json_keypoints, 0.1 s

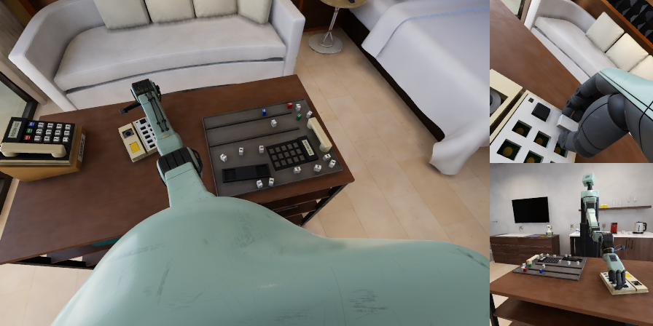R 863 146 843, 3 2 -100, 99 17 3, 26, tips 18 33 149, 31 75 150, 8 80 150, -14 51 67. Base. Head -20 60. Camera 92 -23 1567, 46 -17 -87, -35 -94 0
{"arm": {"points": [859.2, 144.0, 963.2, 840.5, 142.1, 842.5, 885.6, 149.8, 844.0], "thumb": [18.1, 32.6, 148.9], "index": [30.7, 75.3, 149.8], "middle": [8.2, 79.7, 150.1], "ring": [-13.5, 51.5, 67.0]}, "base": [0.0, 0.0, 0.000], "head": [-0.353, 1.055]}

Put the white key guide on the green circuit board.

{"arm": {"points": [859.5, 144.1, 963.0, 847.9, 143.5, 842.6, 878.6, 148.7, 843.6], "thumb": [22.1, 57.6, 141.8], "index": [29.1, 65.1, 146.2], "middle": [7.4, 67.4, 145.5], "ring": [-13.5, 51.5, 68.0]}}
